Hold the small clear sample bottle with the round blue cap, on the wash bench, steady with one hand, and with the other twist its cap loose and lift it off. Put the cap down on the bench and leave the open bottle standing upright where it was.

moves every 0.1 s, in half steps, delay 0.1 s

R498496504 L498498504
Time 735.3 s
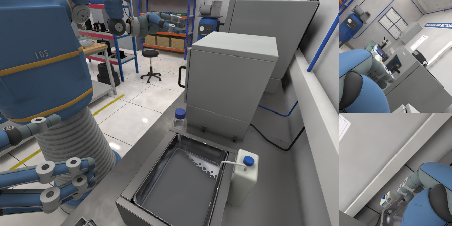C537 R439565309567518572571511431154t526483696i537667699m507668700r478668694e323459289 L512529480597516483481509402153t526517696i537333699m507332700r478331694e426424466

hold
Li501500500m501500500r500517502
Li503500500m502500500r500566490
Li504500500m503500500r502593454
Lm503500500r504577417
Lr504535428
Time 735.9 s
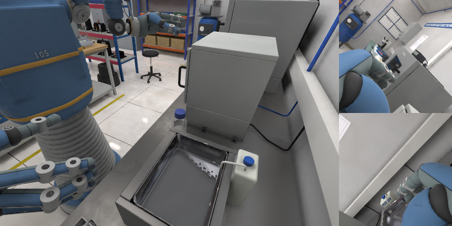C537 R439565309567518572571512431154t526483696i537667699m507668700r478668694e323459289 L512529480597516483481509402153t526517696i541333699m510332700r479418664e426424466

hold
Lr500500489
Rt500501500i500499500m500499500r500499500 Lt500499500i501502501m500501500
R503500510498502500500t500509502i500491501m500491500r500491500 L495504488502502500500t500491502i501513501m500509500
R508508519498504500500t500511502i500488501m500488500r500488500 L489512463508504499500t500486502i500515501m500512500
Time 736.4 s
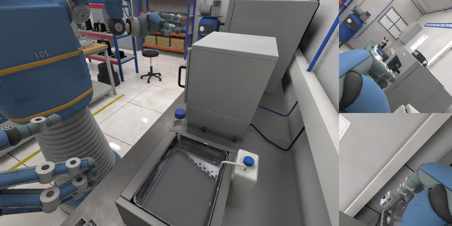C537 R439565309567518572571511431153t526486697i537663699m507665700r478665694e323459289 L511529480597516483481509402153t526516697i542338700m511335700r481436607e426424466

R515516533498508500500t500516501i500486501m500488500r500488500 L480522429516506501500t500486501i500511500m500512500
R520524544498510502500i500488500m500488500r500488500 L472530404524510502500t500492500i500510499m500512500
R523530554498512502500t500509499i500489500m500488500r500488500 L466534386528516504500i500504500m500512500
R525536562496514502500t500501500i500499500m500499500r500493500 L460536383533522505500i500504500m500505500e496546426
R528538570496516502500t500511501i500494501m500497500r500495500 L458534387533526509500t500497498i500503500m500505500e502538452
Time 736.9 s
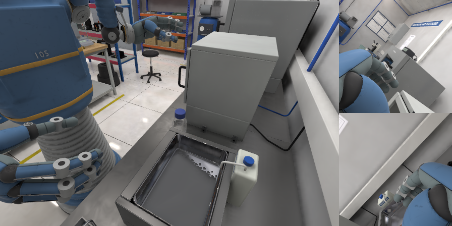C537 R444571317572520566565511425117t527503698i537645700m507647700r478646694e331462291 L506536459595521479474526407122t527501698i542353700m511354700r481436607e423432448

R532540574496516502500t500503500i500499500m500499500r500498500 L459534395535530511500t500501500i500501500m500501500e497526462
R533540576496516504500t500512500i500493500m500494500 L464532403533532513500t500493501i500505500m500506500r500500498e500518476
R530542572496514504500t501518500i500490500m500493500 L464530407533534513500t500496500i500502500m500502500r500499500e507512491
R530540570496514502500t500501500i500500499m500499500 L466530413533534515500t500497500r500500501e504504498
R530540570496514502500t499491499i500505499m500501500 L471528418533534515500t500498499r500500501e500498504
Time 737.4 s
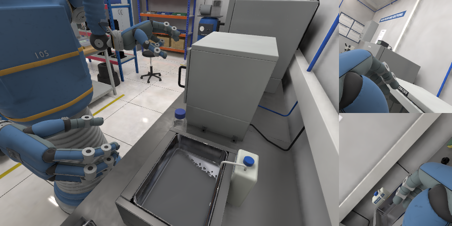C537 R451581331580524556555510417093t527520699i537636700m507642700r478644694e348469296 L497544437587537468453544424112t527496698i542358700m511358700r481435606e423435444

R532538572496514502500t499487499m500501500 L475528424531534515500t500497500i500502500m500501500e514494519
R532540572498516502500 L480528429531534515500t500489501i500506501m500506500r500499496e514490525
R532540574498514502500 L484528433530534518500t500499500i500499500m500499500r501500500e506486524
R532542574498514502500 L489530437530536518500r500500501e491480517
R532540570496514502500 L493530438530536518500
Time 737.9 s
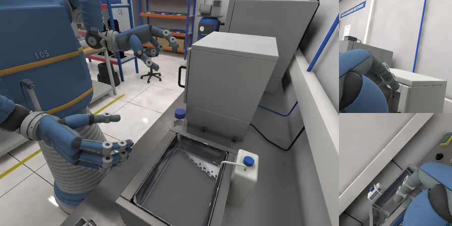C537 R459590345585526545545508411110t526507698i537643699m507643700r478644694e366480305 L492553421573556460432552449107t527492698i542359700m511358700r482435606e422433446

R532540570496514502500 L495532442530536518500
R532538570496516502500 L501534446530534518500
R532538572496514502500 L506534451530534518500
R532540570496514502500 L512534455530534518500
R534540569496514502500e560562567 L517536458530534518500
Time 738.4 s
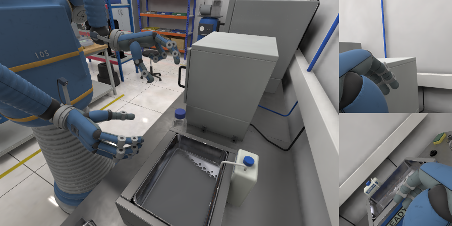C537 R466599358589529534533506406110t526507698i537643699m507643700r478644694e381493317 L492562408554574459416550481110t527493698i542357700m511357699r481435606e420428451

R534540569498514502500 L521536462529534516500
R536540569498516502500 L525536466529534516500
R536540567496516502500 L528536470529534516500
R536538565496514502500 L530536471527534516500
R538538565496514502500 L534534475527534516500
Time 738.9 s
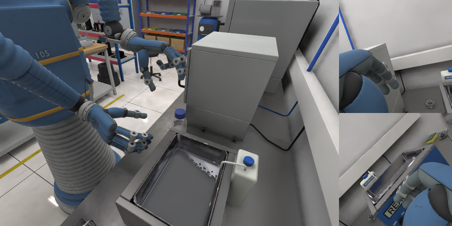C537 R474609372592532522522504402110t526507698i537643699m507643700r478644694e392507332 L497572401533588466409540514110t527493698i542357700m511357699r481435606e424426458

R540538563498514502500 L534534479527534516500
R542538563498514504500 L535532481527534514500
R543536561498514504500 L535532483527534514500
R545536558496514502500 L535532483527534512500
R549534554496514502500 L535532485527534512500
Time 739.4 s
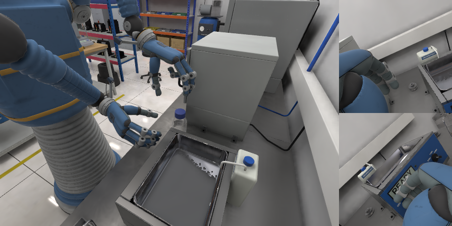C537 R484618385593534510510502401110t526507698i537643699m507643700r478644694e398520348 L503581397514597479413522544110t527493698i542357700m511357699r481435606e431428464

R548532550496514502500e511564563 L535532487527534512500
R548526544498512502500e502572544 L535532487525536512500
R541522535498510502500e497570532 L531530489523534510500
R534516525498508502500e494560523 L525526490519528508500
R521508514e495538512 L518518494512520505500
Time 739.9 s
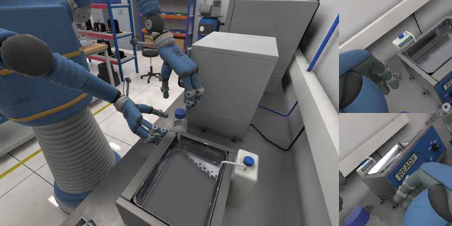C537 R495624394593536500500500400110t526507698i537643699m507643700r478644694e399534359 L510590395501600497426502568110t527493698i542357700m511357699r481435606e442435468

R508502505e496522504 L508506497506510501500
Re498508498
hold
hold
hold
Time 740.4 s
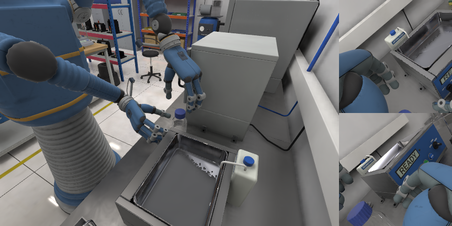C537 R496625394593536499500499400110t526507698i537643699m507643700r478644694e399536359 L511591394499600500430499571110t527493698i542357700m511357699r481435606e444437469

hold
hold
R496494498 L498494498
L496492498
R496494498
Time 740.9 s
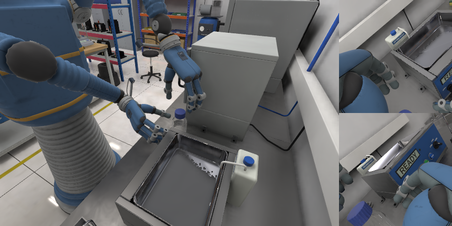C537 R496625394593536500500500400110t526507698i537643699m507643700r478644694e399536359 L511591394500600500429500571110t527493698i542357700m511357699r481435606e444437469

hold
hold
R500496500t500503500i500497500m500499500r500499500 Lt500499500i500501500m500501500
R510498501t500507500i500493500m500495500r500495500 L496498500t500491500i500509500m500509500
R524500502e494526501 L496502500500498500500t500488500i500512500m500512500
R543502504t500506500i500493500m500495500r500495500e490542503 L498506500500496500500t500489500i500512500m500512500
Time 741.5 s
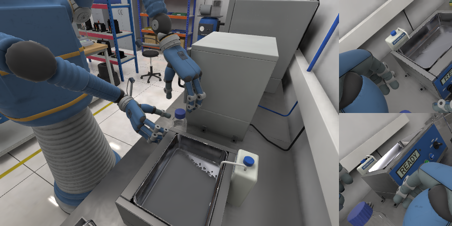C537 R497625394593536500500500400102t526512698i537638699m507640700r478641694e399537359 L511591394500600500429500571100t527488698i542363700m511362700r481435606e444437469

R555504505t500505500i500494500m500495500r500495500e491544511 L500512502500494500500t500490500i500512500m500512500
R555504505t500504500i500494500m500495500r500495500e491544515 L500516502500492498500t500490500i500510500m500511500
R547504504t500504500i500494500m500495500r500495500e489544511 L500520504500492498500t499491500i500505500m500505500
R530500503t500504500i500495500m500495500r500495500e491536507 L498524504502490500500t500501500
R518498500t500504500i500495500m500495500r500495500 L500524504502490500500t500493499i500506499m500505499r500500497
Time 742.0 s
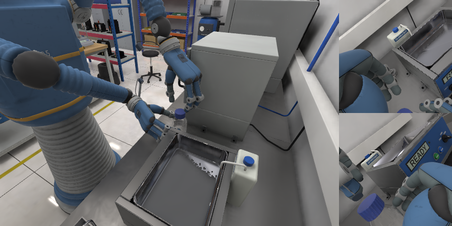C537 R509627396593536499499500400086t526518698i537629699m507632700r478633694e397545361 L512594395500600499426500567069t526473698i542378700m511378700r481435606e443439464

R508496499t500504500i500495500m500495500r500495500 L498522504502490500500t500500499i500501500m500501500r500501500
R502498500502500498500t500504500i500496500m500495500r500495500 L498516502500492498500t500489499i500505500m500505499r500500498
Rt500504500i500496500m500495499r500495500 L498510502t500501501i500498501m500499501r500500502
Rt500504500i500496500m500495499r500495500 L498506502500496498500i500499500
Rt500504500i500496500m500495500r500495500
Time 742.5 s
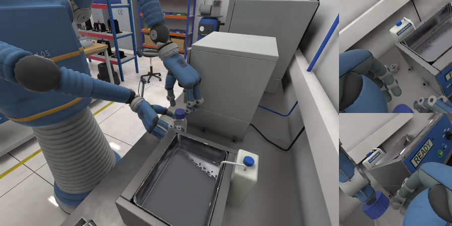C537 R511627395593536499499500400074t527524698i537623699m507625699r478626694e397546362 L512599396500600500422500563060t527467697i542382700m511381699r481435605e443441460

Rt500499500i500501500r500495500
Rm500496500r500495500
Rt500509500i500496500m500499500r500496500
Rt501520498i500489499m500497499
Rt502528496i500486498m500495499
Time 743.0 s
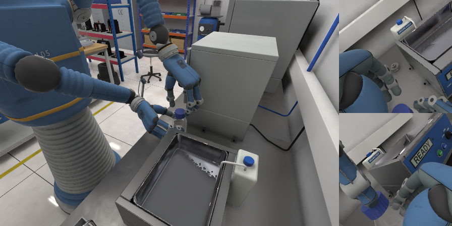C537 R511627396593536499499500400070t526525698i537621700m507621700r478619694e397546362 L512599396500600500421500562065t527471698i542380700m511380700r481435607e442441458

Rm500494498r500496499
Rt502526495i500484497m500491498
R496496500
Ri500484498
Rt501526496
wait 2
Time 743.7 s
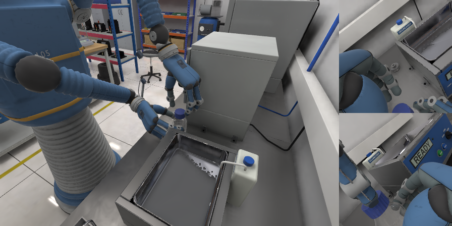C537 R511627396593535499499500400067t527527698i537620700m507620699r478618693e397546362 L512599396500600500421500562065t527471698i542380700m511380700r481435607e442441458

hold
L496514500t500494499i500505500m500506499
L496530500
L496540500i500505500
L498534500500500500500t500497500i500505500m500504500
L496520500m500504500
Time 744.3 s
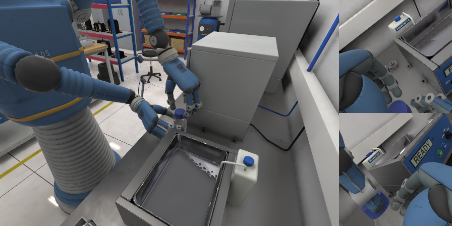C537 R511627396593535499499500400067t527527698i537620700m507620699r478618693e397546362 L512605396500600500421500562053t527465698i542386700m511386699r481435607e445445457

Lt500497500i500505500m500504500
Lt500497500i500504500m500504500
L496496498500498500500t500497500i500505500m500504500
L498496498500484500500t500497500i500505500m501504500
L498496498500472500500t500501500i500505500m501499500
